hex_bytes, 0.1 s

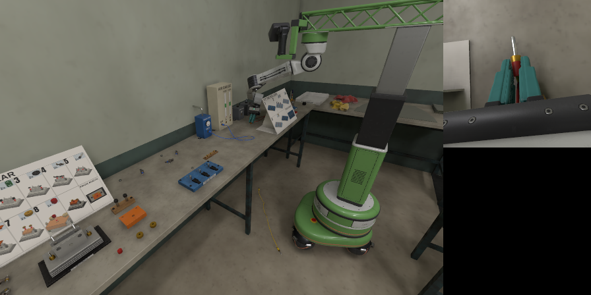R 231 619 1575, -35 77 -53, -82 1 57, 13. Base. Camera 1504, -2 48 88, 100 5 0

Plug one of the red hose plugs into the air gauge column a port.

8748217FC7C781A8C6FFF800800800
